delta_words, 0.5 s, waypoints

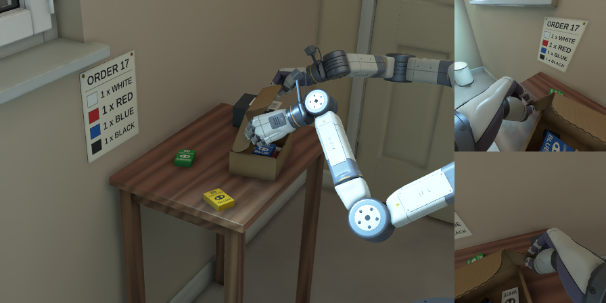R 147 775 1775, -65 70 -29, -48 -8 87, 0, tips 15 41 123, 16 54 126, 6 45 63, -10 43 56, -22 42 51. L 78 779 1524, -39 72 57, 86 7 50, 0, tips 16 -42 124, 16 -55 126, 7 -45 63, -10 -43 56, -22 -42 51. Base. Camera 927, 1 48 88, 100 -2 0

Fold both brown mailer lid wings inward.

R right 2 down 3 near 10 tipnear 4 cw 8 tipleft 5t504511496i502485494m500500501r500500500l500500500 L right 7 down 1 away 7 tipaway 6 ccw 6 tipleft 2t502487495i503516494m500500500r499500501l501500501 B500500500
